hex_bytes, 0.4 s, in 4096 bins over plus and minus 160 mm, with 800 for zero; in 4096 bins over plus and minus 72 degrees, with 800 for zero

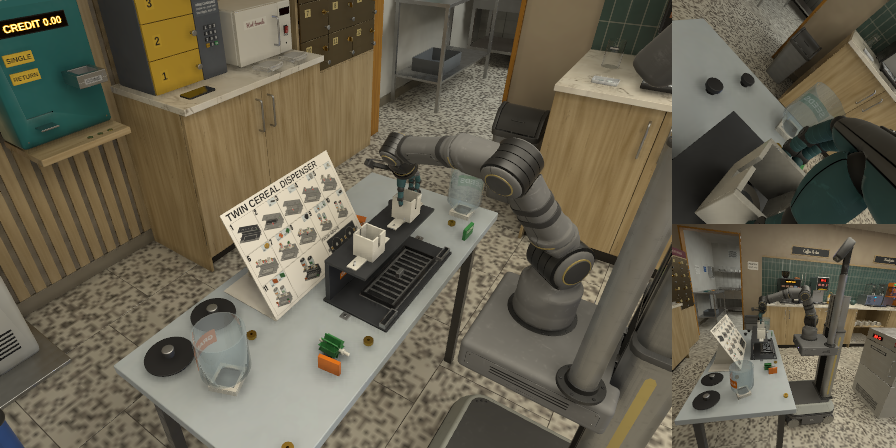R 185 681 1098, 0 100 0, 58 1 81, 53, tips 13 7 105, 20 72 105, 6 72 105. Base. Camera 887, -1 57 82, 100 1 0

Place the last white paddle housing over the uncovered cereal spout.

80980085E80080080088180080080080C8067FE800800800800800800
